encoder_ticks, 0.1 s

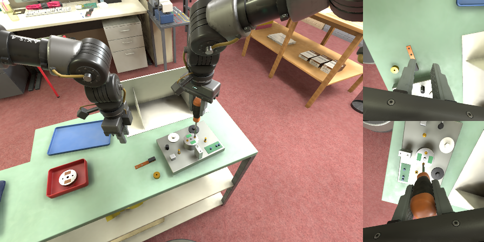R joints 121 -3 -131 89 -47 32 -143, 545 -36 230, 0 0 -100, 56 83 0, 29. L joints 106 29 -117 113 -67 6 82, 482 214 153, 0 0 -100, 100 0 0, 26. Torso joints 716. Base. Camera 127 3 649, 66 2 -75, 3 -100 0
3429,2009,554,3058,1511,2412,423,29,3258,2378,716,3334,1286,2117,2981,26,716,0,0,2048

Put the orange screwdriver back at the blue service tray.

3410,2020,589,3048,1464,2398,602,0,3258,2377,716,3333,1286,2118,2980,26,716,0,0,2048
